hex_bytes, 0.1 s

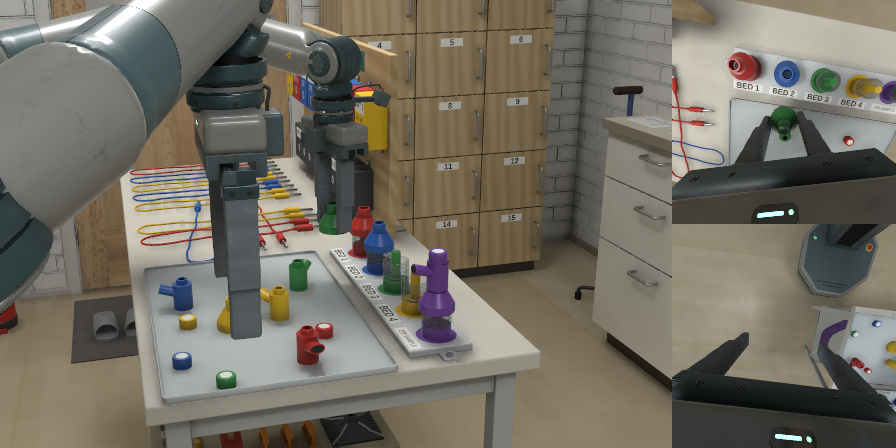R -92 289 694, 0 100 0, -23 0 97, 128. L -9 429 1324, -1 100 0, 54 1 -84, 49. Base. Camera 540, 0 31 95, 100 1 0

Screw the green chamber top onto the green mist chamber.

8008008008008008000008088A17E3812806596B28800800800
